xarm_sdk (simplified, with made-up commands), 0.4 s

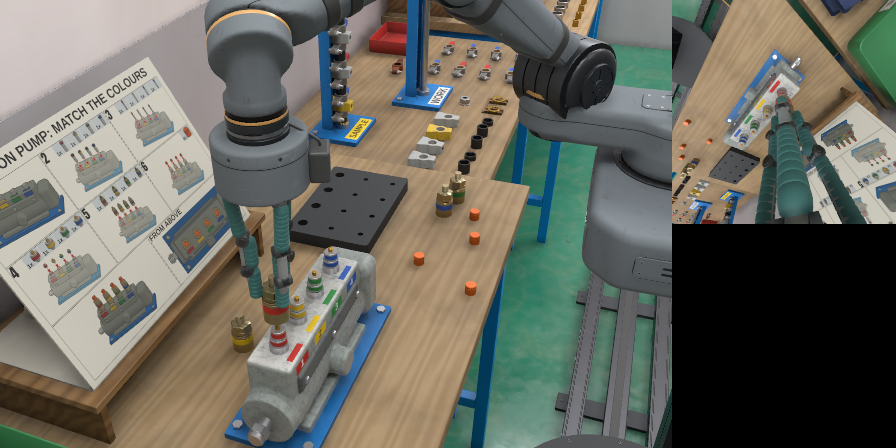R 488 358 985, 0 0 -100, 17 99 0, 26. Base. Camera 182 950 1512, 30 -78 -56, -94 -34 -3
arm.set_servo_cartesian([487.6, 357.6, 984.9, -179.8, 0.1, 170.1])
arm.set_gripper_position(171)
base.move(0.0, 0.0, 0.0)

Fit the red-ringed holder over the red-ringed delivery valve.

arm.set_servo_cartesian([487.3, 358.0, 973.3, -179.8, 0.1, 170.0])
arm.set_gripper_position(118)
